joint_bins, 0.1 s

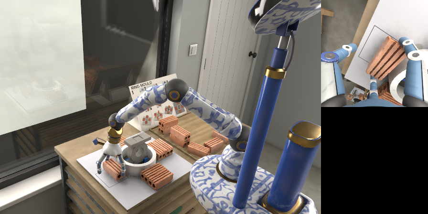R joints -34 54 -3 81 16 41 111, 524 338 70, 0 17 -99, 0 -99 -17, 116, tips 0 -54 147, 65 31 149, -64 33 149. Torso joints 588. Base. Camera -384 961 984, 62 -64 -46, -69 -72 7

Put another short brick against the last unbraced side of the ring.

129 128 128 130 128 126 127 182 128 128 128 128 128 128 128 128 128 128 128 128 128
